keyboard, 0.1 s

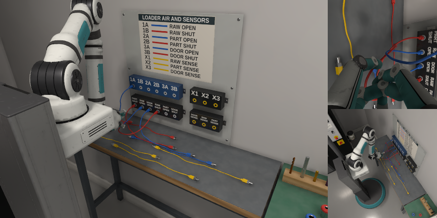R -267 654 1101, 13 67 73, 97 -23 3, 21, tips 0 -14 145, -14 4 120, 15 22 108, -9 12 146, 20 7 92. Base. Camera 1646, -2 46 89, 100 4 0

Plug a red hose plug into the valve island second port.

> d1 f6 w5
